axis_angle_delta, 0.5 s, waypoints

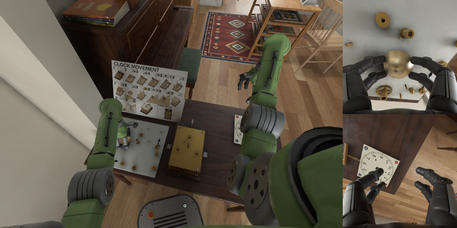R 521 -501 204, 0 0 -100, 100 0 0, 69, tips 18 -43 146, 18 43 147, -18 43 147, -18 -43 147. L 482 154 21, -15 1 -99, -98 8 15, 47, tips 18 28 131, 18 -36 134, -18 -35 133, -18 27 131. Base. Camera 104 -17 765, 55 -12 -82, -21 -98 0

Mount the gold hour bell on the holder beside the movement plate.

right position: -0.1 0.0 0.0; gripper: 6.9; index: 0.0 0.0 0.0; middle: 0.0 0.0 0.0; ring: 0.0 0.0 0.0
left position: 1.2 -0.1 0.0; rotation: -0.40 0.84 0.36 0.1; gripper: 3.2; thumb: 0.0 -0.5 -0.2; index: 0.0 0.9 -0.2; middle: 0.0 0.8 -0.2; ring: 0.0 -0.6 -0.2
base: 0.0 0.0 0.0
